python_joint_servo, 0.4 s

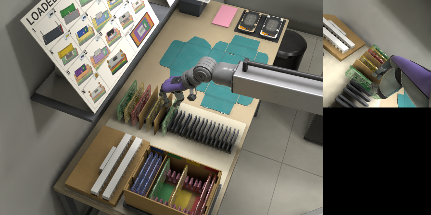R joints -15 83 262 4 -46 -7, 863 237 120, 0 0 -100, 94 33 0, 16, tips 15 32 122, 23 63 123, 7 63 122, -8 31 78, -18 32 70. Torso joints 673. Base. Camera 292 946 1205, 42 -48 -77, -76 -65 0
arm.servo_j([-0.254, 1.448, 0.262, 0.070, -0.808, -0.115])
arm.gripper.move(0.016)
arm.move_thumb(0.015, 0.032, 0.122)
arm.move_index(0.023, 0.063, 0.123)
arm.move_middle(0.007, 0.063, 0.122)
arm.move_ring(-0.008, 0.031, 0.078)
arm.move_little(-0.018, 0.032, 0.070)
torso.move(0.673)
base.move(0.000, 0.000, 0.000)

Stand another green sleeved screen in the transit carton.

arm.servo_j([-0.255, 1.415, 0.260, 0.075, -0.765, -0.129])
arm.move_index(0.023, 0.061, 0.122)
arm.move_middle(0.007, 0.062, 0.122)
arm.move_little(-0.018, 0.033, 0.070)
